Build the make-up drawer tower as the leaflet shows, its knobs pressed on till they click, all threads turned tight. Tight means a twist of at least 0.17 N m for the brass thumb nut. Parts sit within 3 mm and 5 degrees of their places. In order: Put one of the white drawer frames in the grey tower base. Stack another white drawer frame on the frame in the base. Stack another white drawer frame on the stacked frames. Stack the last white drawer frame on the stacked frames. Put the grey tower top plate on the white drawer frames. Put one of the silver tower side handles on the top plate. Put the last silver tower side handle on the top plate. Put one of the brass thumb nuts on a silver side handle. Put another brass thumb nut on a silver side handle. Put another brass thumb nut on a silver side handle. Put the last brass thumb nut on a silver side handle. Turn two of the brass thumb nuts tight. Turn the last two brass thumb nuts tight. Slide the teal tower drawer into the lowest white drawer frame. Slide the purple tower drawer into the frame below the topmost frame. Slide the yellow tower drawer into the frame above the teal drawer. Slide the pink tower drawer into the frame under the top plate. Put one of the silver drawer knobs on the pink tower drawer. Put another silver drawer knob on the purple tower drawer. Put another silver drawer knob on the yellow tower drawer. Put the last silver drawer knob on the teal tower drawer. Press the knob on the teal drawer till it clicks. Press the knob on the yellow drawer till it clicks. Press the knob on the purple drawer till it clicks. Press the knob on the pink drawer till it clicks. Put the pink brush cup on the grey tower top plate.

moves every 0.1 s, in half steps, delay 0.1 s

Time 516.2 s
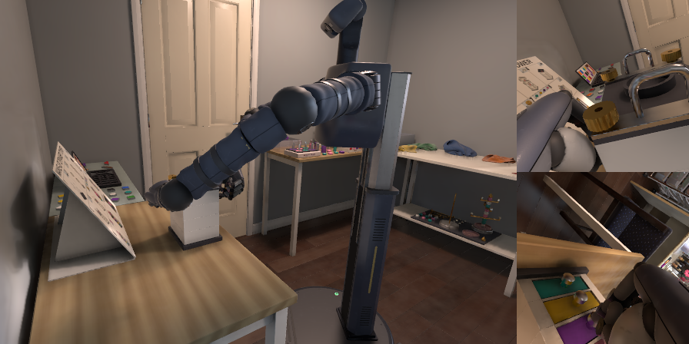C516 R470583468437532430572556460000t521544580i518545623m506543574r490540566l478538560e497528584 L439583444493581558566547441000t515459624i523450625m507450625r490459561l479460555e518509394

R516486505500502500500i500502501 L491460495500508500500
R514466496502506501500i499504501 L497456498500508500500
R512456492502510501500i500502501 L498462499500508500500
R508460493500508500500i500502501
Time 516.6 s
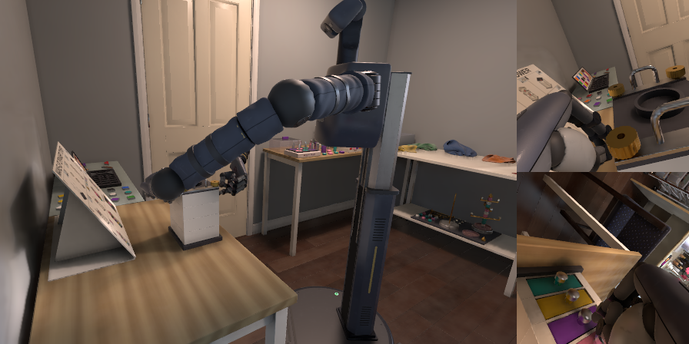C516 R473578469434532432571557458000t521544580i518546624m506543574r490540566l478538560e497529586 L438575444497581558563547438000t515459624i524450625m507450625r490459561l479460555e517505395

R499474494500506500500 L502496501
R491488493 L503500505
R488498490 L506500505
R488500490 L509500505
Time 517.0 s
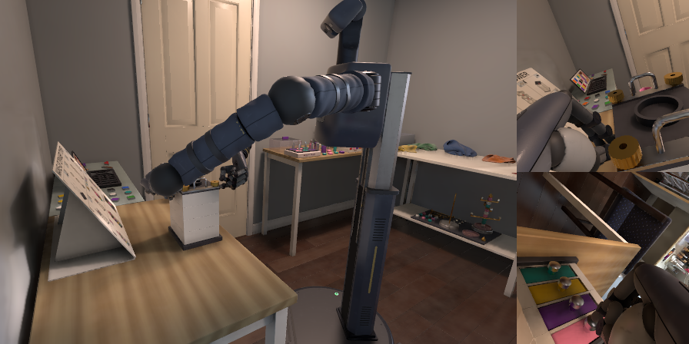C516 R472573467432532435569557456000t521544580i518547624m506543574r490540566l478538560e497529585 L439574444498581558562547437000t515459624i524450625m507450625r490459561l479460555e517504395

R489500491 L512500507
R486498492 L514498511
R480498489i499502501 L519500515
R476498486 L523500516
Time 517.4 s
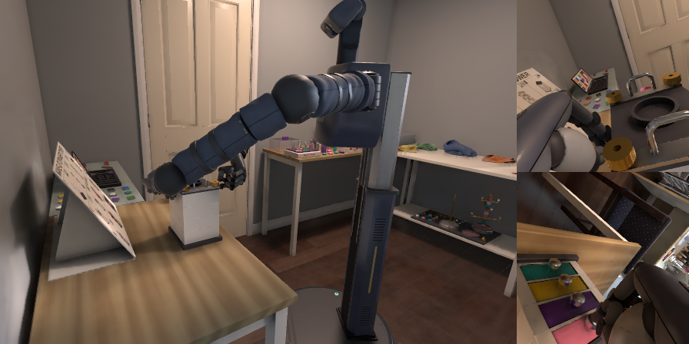C516 R471573466432533434570556456000t521544580i518546624m506543574r490540566l478538560e497528583 L439574444496582557562547438000t515459624i523450625m507450625r490459561l479460555e518503393

R471498485 L526500518
Ri499503501
hold
hold
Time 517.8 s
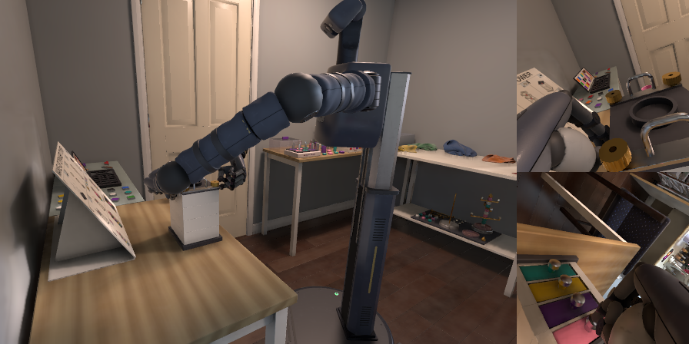C516 R471573466433534434571556457000t521544580i517547624m506543574r490540566l478538560e496527583 L440573444494582556563547438000t515459624i522450625m507450625r490459561l479460555e520503392

Ri499503501 L513502516
L507502511
Ri499503501 L499502504
L493502499
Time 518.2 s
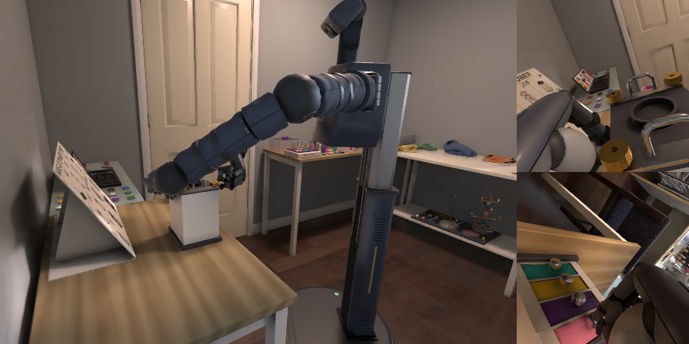C516 R471573466433533434570556457000t521544580i517549625m506543574r490540566l478538560e496527583 L439573444495582557563547438000t515459624i522450625m507450625r490459561l479460555e519503393

R476502488499502502500 L478502490t500497499
Ri500498500 L463498478
L449486467
Ri500499500 L448472466t500496499
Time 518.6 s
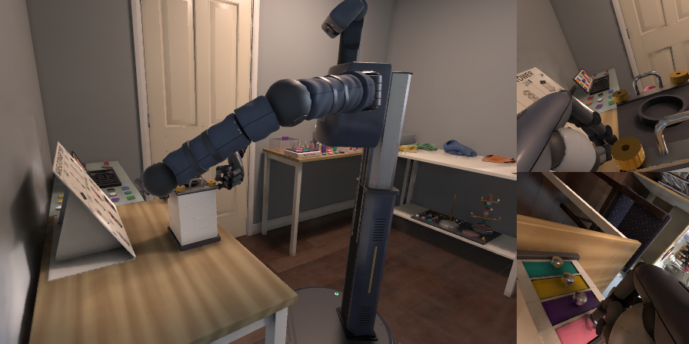C516 R469572464433532434570556456000t521544580i517549625m506543574r490540566l478538560e496526581 L434573441497581558562547437000t515459624i524450625m507450625r490459561l479460555e515506397

L463446478
Ri500499500 L483422492
L495406496
L498406496
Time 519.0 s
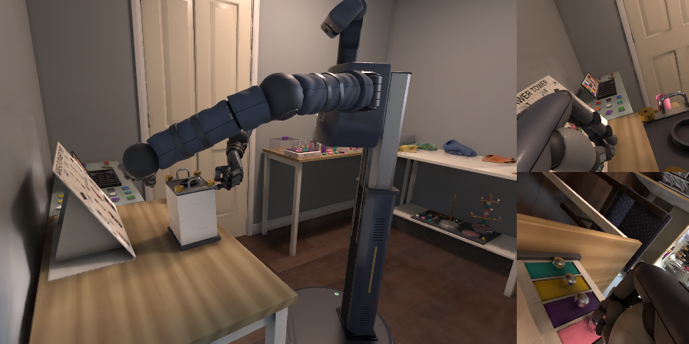C516 R469573464432532434570556456000t521544580i517549625m506543574r490540566l478538560e496526581 L428559437498581558562547437000t515459624i524450625m507450625r490459561l479460555e512502400

L497418498
L497436500
L497456500e513484490
L498474499
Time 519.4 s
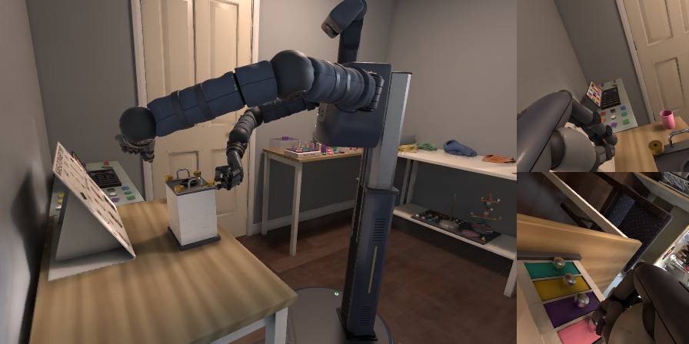C516 R469573464432532434570556456000t521544580i517549625m506543574r490540566l478538560e496526581 L428543437497581558562547437000t515459624i524450625m507450625r490459561l479460555e515492396

Ri500498499 L497490498
hold
hold
Ri500497499 L497502500
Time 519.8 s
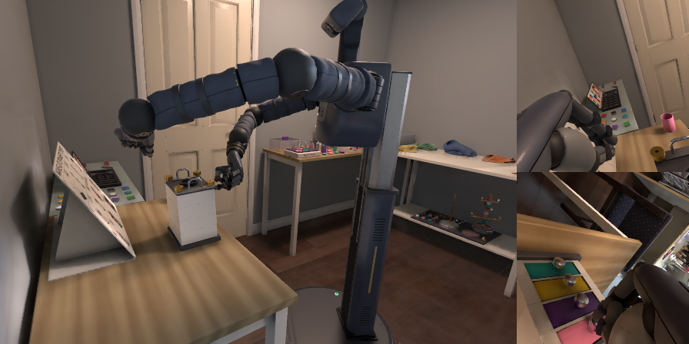C516 R469573464432532434570556456000t521544580i517549625m506543574r490540566l478538560e496526581 L428540437497581558562547437000t515459624i524450625m507450625r490459561l479460555e516491395

Ri500496499
L496500499500498503500
Ri500497499 L490494497502496507500
Ri500498499 L484486495506492512500
L476480491506486518500
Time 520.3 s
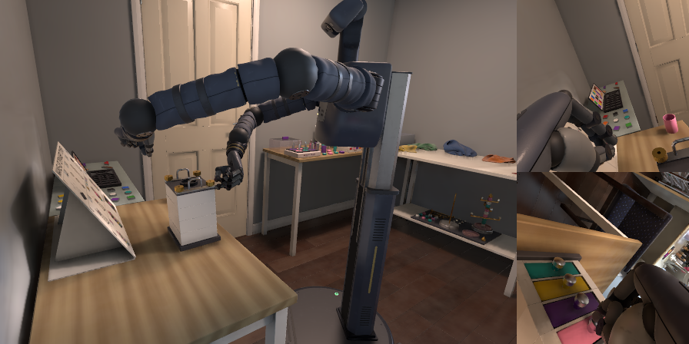C516 R469573464432532434570556456000t521544580i517548625m506543574r490540566l478538560e496526581 L427540437495581559561549438000t515459624i524450625m507450625r490459561l479460555e517492395

L472474488508480522500e524498483
L467464481509474527500e526496480
L464458471508466529500e534502473
L463454460508462529500e540504473
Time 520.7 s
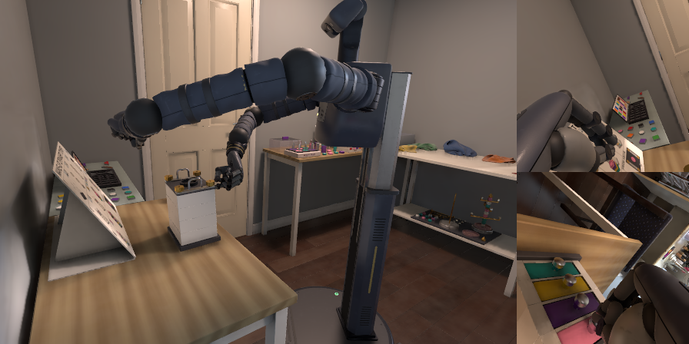C516 R469573464432532434570556456000t521544580i517547624m506543574r490540566l478538560e496526581 L421533434474575561560562450000t515459624i524450625m507450625r490459561l479460555e521492392

L467454448504456527500e544504471
L475456439503452522500e547500471
L487464430500450516500e552502470
L499474425496450505500e561508469
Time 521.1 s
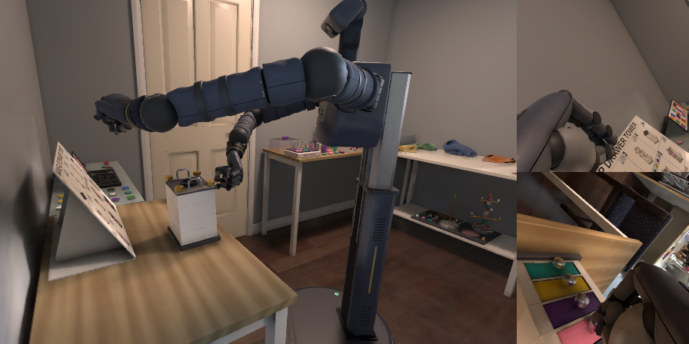C516 R469573464432532434570556456000t521544580i517546624m506543574r490540566l478538560e496526581 L413523424443565550560575471000t515459624i524450625m507450625r490459561l479460555e530492385

L514486424494452495500e562512470
L531500430490456487500e561506475
R492502501 L547516441488464477500
L565526457485474468500e563508479
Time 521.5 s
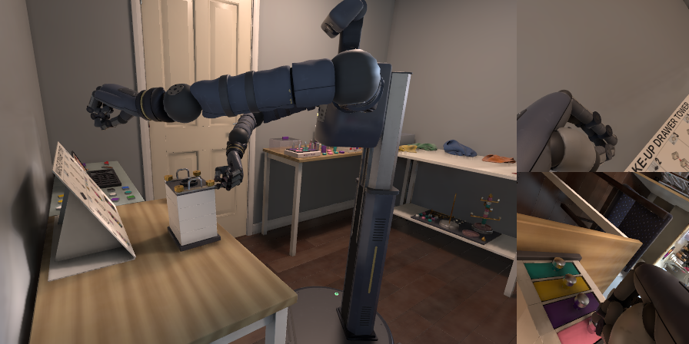C516 R469573464432532434570556456000t521544580i517546624m506543574r490540566l478538560e496527581 L416519407430567525567573490000t515459624i524450625m507450625r490459561l479460555e542493379

L579532471484482462500e566510481
Ri500501500 L593538490485494458500
L603538506487504456500
L609534521487514456500
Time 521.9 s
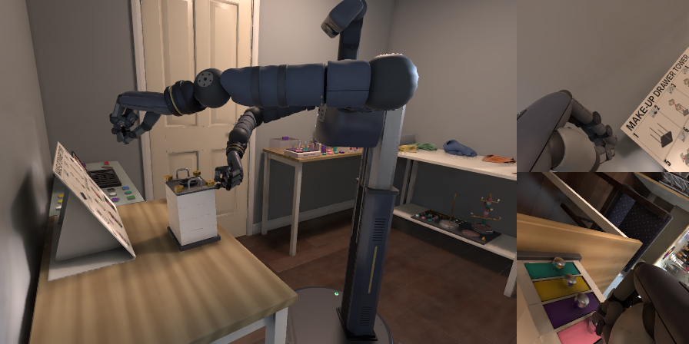C516 R469573464432532434570556456000t521544580i517546624m506543574r490540566l478538560e496527581 L433526400448585508585552493000t515459624i524450625m507450625r490459561l479460555e556495375

L612530530488522457500
L611524535488528460500
L606518534489530466500
L597514532491530470500
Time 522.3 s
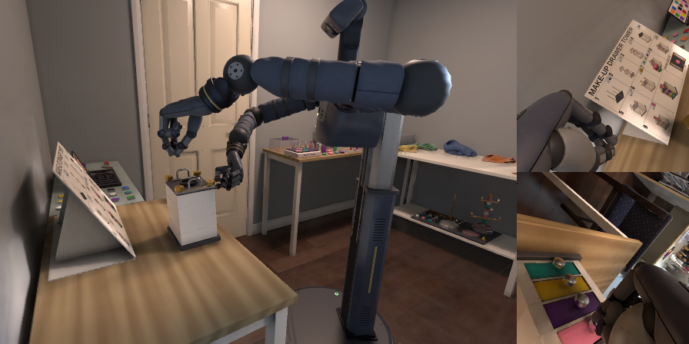C516 R469573464432532434570556456000t521544580i517547624m506543574r490540566l478538560e496527581 L459533405476597504594524477000t515459624i524450625m507450625r490459561l479460555e568497374

Ri499502500 L586510530494530475500
L572506525496526479500
L556506519495522483500
L536504513497516488500
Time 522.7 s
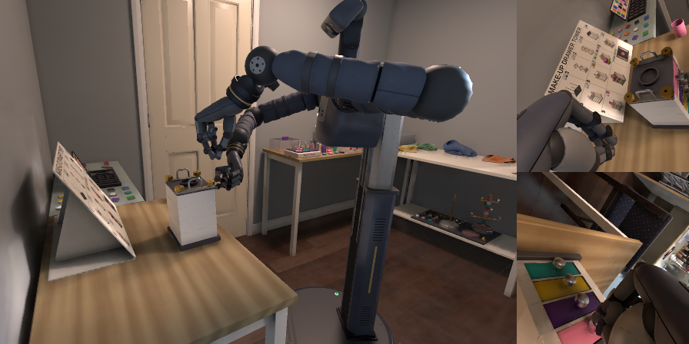C516 R469573464432532434570556456000t521544580i517547624m506543574r490540566l478538560e496527581 L479535411494600501590505456000t515459624i524450625m507450625r490459561l479460555e577499374

Ri499502500 L518502507
hold
Ri499503500
hold
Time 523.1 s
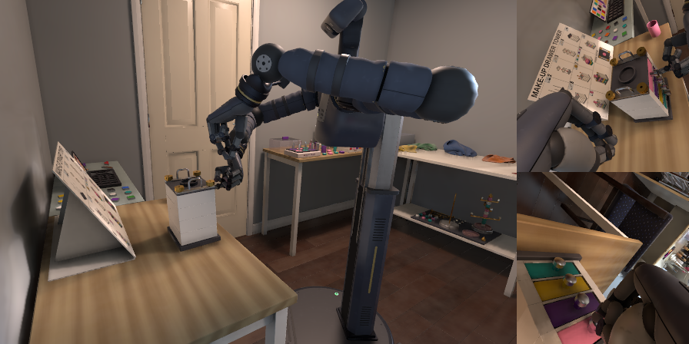C516 R469573464432532434570556456000t521544580i517547624m506543574r490540566l478538560e496527581 L485535413500600500587500450000t515459624i524450625m507450625r490459561l479460555e579499374

Ri499504501
Ri499505501
hold
Ri499506501 L497502498
Ri499506501 L495502496
Ri499506501
Ri499507501
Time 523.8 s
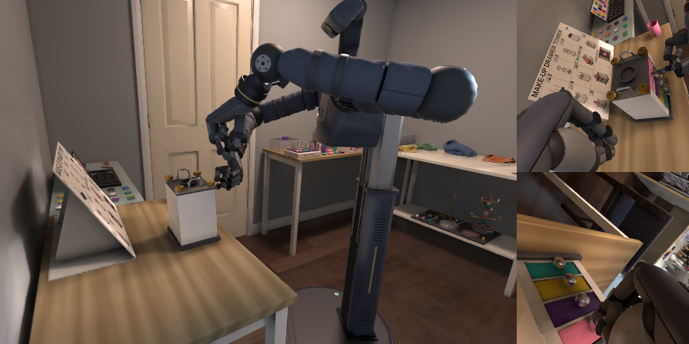C516 R469573464432532434570557456000t521544580i517548625m506543574r490540566l478538560e496526581 L484535413500600500587500450000t515459624i524450625m507450625r490459561l479460555e578499374

hold
Ri499507501
R496502499i499507501 L495502503
R498504503i498508501 L490502512
R500504503 L479502532t500500499i500498500m500498500l500500501
R497502500 L469502552t500513501i502485502m501487501r500500502l500500502
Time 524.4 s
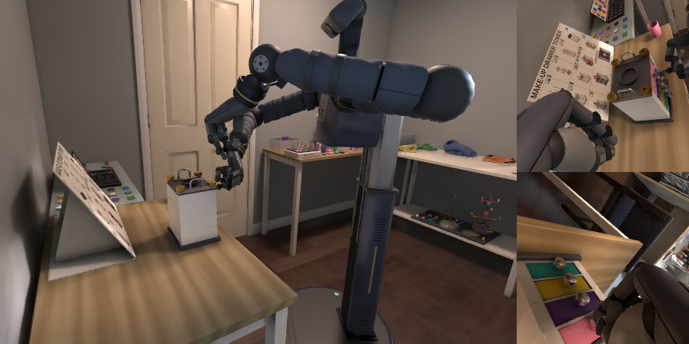C516 R469573465432532434570557456000t521544580i517551625m506543574r490540566l478538560e496527582 L483535415500600500587500450000t515459624i524450625m507450625r490459561l479460555e577499374

L458502572t500523501i501475501m501477501r500501504l500501504
L451502584t500527500i500470500m499477500r500501505l500501504
R500500500i499504500 L449506590i499482498m499481499r500500502
R506500505 L449512590t500509499i499491499m499489499r500500501
